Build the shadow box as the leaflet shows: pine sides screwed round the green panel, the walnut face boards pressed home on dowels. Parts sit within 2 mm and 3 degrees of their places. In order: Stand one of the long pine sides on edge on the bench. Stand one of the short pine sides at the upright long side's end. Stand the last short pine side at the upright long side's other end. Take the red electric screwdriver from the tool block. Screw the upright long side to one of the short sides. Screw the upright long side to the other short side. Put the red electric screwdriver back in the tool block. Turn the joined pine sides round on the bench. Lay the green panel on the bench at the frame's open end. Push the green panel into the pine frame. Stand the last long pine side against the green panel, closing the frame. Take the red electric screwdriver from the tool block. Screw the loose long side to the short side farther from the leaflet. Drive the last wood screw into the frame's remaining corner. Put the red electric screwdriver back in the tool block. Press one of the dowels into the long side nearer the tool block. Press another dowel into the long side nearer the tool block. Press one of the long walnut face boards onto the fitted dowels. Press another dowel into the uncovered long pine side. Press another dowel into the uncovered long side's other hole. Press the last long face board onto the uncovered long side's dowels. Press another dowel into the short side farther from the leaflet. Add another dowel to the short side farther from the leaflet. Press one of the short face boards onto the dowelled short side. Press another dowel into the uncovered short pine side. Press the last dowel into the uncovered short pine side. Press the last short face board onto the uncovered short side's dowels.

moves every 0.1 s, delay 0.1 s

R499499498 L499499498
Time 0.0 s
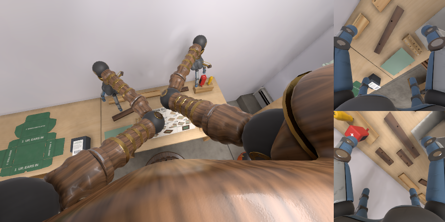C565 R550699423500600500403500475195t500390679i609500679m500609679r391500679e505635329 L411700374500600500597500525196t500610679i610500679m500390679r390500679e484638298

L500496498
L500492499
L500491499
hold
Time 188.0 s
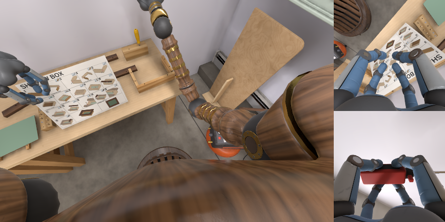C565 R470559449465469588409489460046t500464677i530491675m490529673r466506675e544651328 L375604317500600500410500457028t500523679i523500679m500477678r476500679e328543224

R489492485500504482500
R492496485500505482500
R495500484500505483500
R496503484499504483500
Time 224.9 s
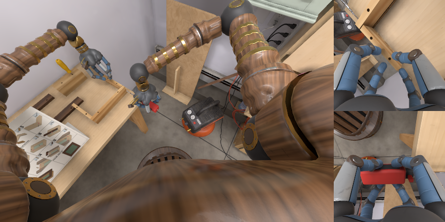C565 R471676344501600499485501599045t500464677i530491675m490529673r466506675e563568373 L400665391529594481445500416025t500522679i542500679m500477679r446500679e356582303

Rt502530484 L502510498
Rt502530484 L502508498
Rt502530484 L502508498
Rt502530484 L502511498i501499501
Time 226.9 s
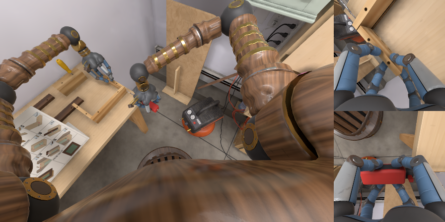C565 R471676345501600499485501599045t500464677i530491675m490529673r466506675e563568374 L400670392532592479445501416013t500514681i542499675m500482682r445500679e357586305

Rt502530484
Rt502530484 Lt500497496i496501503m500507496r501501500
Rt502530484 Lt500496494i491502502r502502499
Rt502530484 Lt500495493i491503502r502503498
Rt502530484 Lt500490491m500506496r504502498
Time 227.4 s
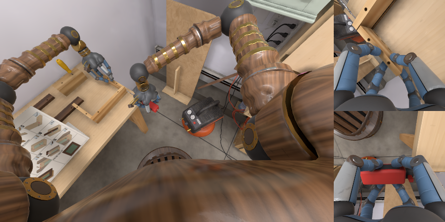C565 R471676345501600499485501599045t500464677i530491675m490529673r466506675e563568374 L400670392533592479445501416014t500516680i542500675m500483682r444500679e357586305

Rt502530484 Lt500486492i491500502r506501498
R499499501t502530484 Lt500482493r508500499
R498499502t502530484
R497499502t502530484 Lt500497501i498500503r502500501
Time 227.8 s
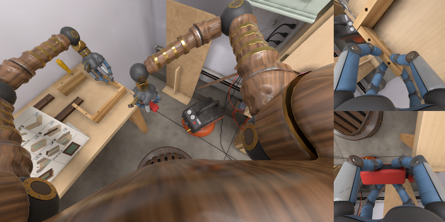C565 R471676345501600499485501599045t500464677i530491675m490529673r466506675e563568374 L400670391533592479445501416013t500514678i541500675m499482681r443500678e357586305

R496499502t502530484 Lt500497501i493502502r503501502
R495499503t502530484 Lt500495500i491503502m500507496r505502502
R496499503t502530484 Lt500492497i491503502r507502501
R495499503t502530484 L504518497t500489494i491502502m500506496r509501500
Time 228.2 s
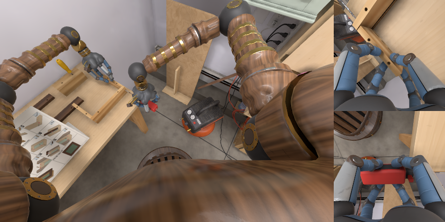C565 R468676347501600499484501599045t500464677i530491675m490529673r466506675e561568374 L400670391532592479445500416014t500516682i542500675m499482681r443500680e357586305

R494499504t502530484 Lt500486491r511501498
R494499504t502530484
R494498504t502530484
R494498504t502530484
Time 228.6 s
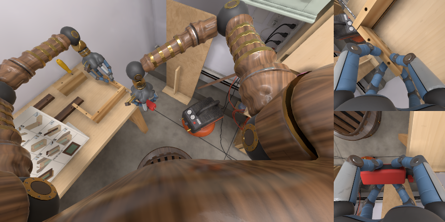C565 R466676348501600499485501599045t500464677i530491675m490529673r466506675e559568374 L400670391532592479446500416014t500515681i542500674m500482680r444500681e357586305

R495499504t502530484
Rt502530484
R499499501t502530484
Rt502530483
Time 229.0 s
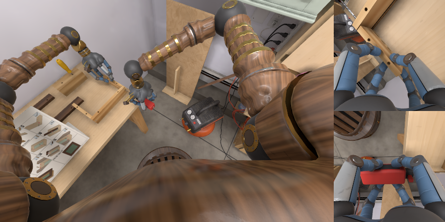C565 R464676349501600499484501599045t500464677i530491675m490529673r466506675e558569374 L400670391533592479446501416014t500515681i542500674m500482680r443500680e357586305

Rt502530483
Rt502530483
R498499502t502530484i464510477
R496499503t502530484r538486473
R495499504t502530483
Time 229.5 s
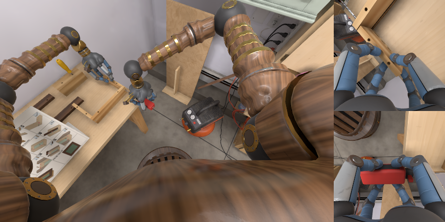C565 R464676349501600499484501599045t500463677i529490675m490528673r465506675e557569374 L400670392532592479446500416014t500515681i542500674m499482680r443500680e357586305

R495498505t502531484
R495498505t502531483m511467478
R494498505t502531483
Rt500532482i465510476m511467479r539495476
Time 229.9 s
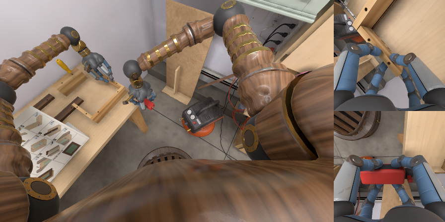C565 R463676350501600499484501599045t500463677i529490675m489528673r465505675e556569375 L400670392532592480446500416014t500515681i542500674m499482680r443500680e357586306

R494498505
R493498505
hold
hold
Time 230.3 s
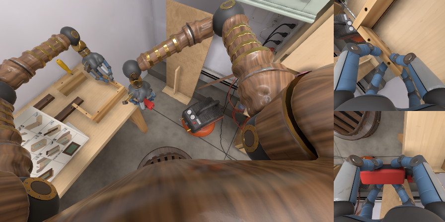C565 R463676350502600499484501599045t500463677i529490675m489528673r465505675e555569375 L400670392532592479446500416014t500515681i542500674m499482680r443500680e357586306

R493497505
hold
hold
hold
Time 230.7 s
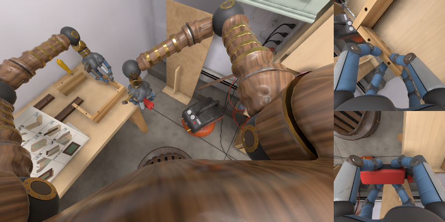C565 R463676350502600499484501599045t500463677i529490675m489528673r465505675e555569375 L400670392532592479446500416014t500515681i542500674m499482680r443500680e357586306

R493498505
hold
hold
hold
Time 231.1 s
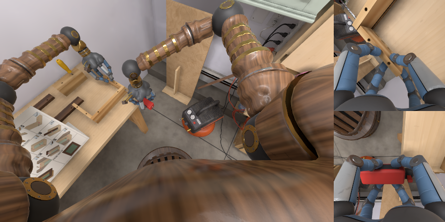C565 R462676351502600499484501599045t500463677i529490675m489528673r465505675e555569375 L400670392532592479446500416014t500515681i542500674m499482680r443500680e357586306

R493497505
hold
hold
R493498505
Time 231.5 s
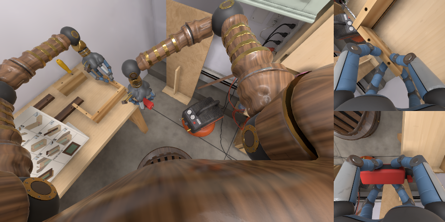C565 R462676351502600499484501599045t500463677i529490675m489528673r465505675e555569375 L400670392532592479446500416014t500515681i542500674m499482680r443500680e357586306

hold
hold
hold
hold
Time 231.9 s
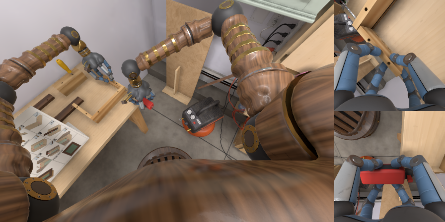C565 R462676351502600499484501599045t500463677i529490675m489528673r465505675e554569375 L400670392532592479446500416014t500515681i542500674m499482680r443500680e357586306

hold
hold
hold
hold
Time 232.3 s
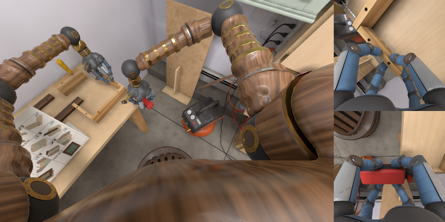C565 R462676351502600500484501599045t500463677i529490675m489528673r465506675e554569375 L400670392532592479446500416014t500515681i542500674m499482680r443500680e357586306

hold
hold
hold
hold
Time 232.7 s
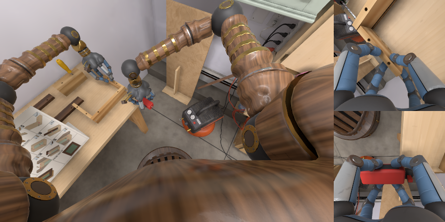C565 R462676351502600500485501599045t500463677i529490675m489528673r465506675e554569375 L400670392532592479446500416014t500515681i542500674m499482680r443500680e357586306

hold
hold
hold
hold
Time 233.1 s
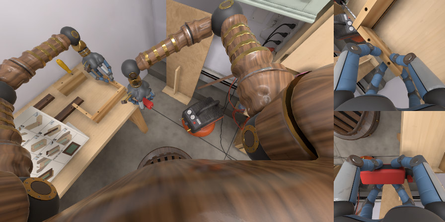C565 R462676351502600500485501599045t500463677i529490675m489528673r465506675e554569375 L400670392532592479446500416014t500515680i542500674m499482680r443500680e357586306

L503518496
R496498503
L503518495
hold
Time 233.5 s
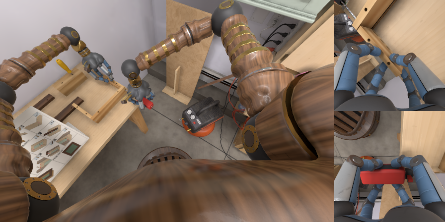C565 R461676351502600500484501599045t500463677i529490675m489528673r465506675e554569374 L400670391532592480446500416014t500514680i542500674m499482680r443500680e357586305

hold
hold
L503518496
R496498503
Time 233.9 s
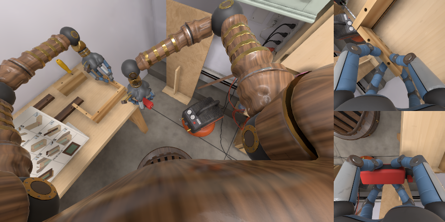C565 R462676351502600500484500599045t500463677i529490675m489528673r465506675e554569374 L400670391532592480446501416014t500514680i542499674m499481680r443500680e357586305

R495498504
R494498505
R493498505
hold
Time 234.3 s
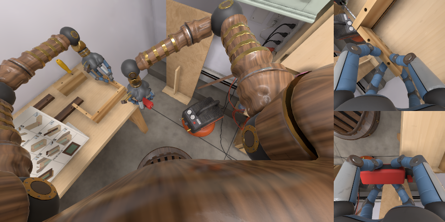C565 R461676351502600500484501599045t500463677i529490675m489528673r465506675e554569374 L400670391532592480446501416014t500514680i542499674m499481680r443500680e356586305

hold
R493497505
hold
R493498505
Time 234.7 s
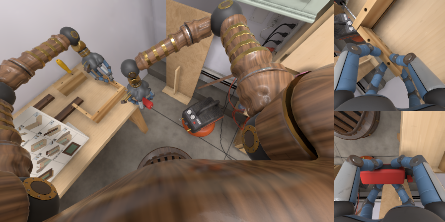C565 R461676351502600500484501599045t500463677i529490675m489528673r465506675e554569374 L400670391532592480446501416014t500514680i542499674m499481680r443500680e356586305

R493498505
hold
R493497505
hold
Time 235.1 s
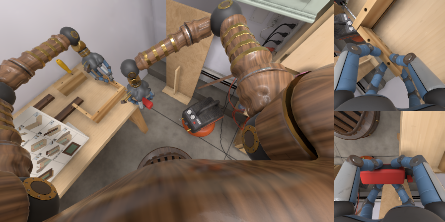C565 R461676352502600500484501599045t500463677i529490675m489528673r465505675e553569374 L400670391532592480446501416014t500514680i542499674m499481680r443500680e356586305

R493498505
R493498505
hold
R493497505
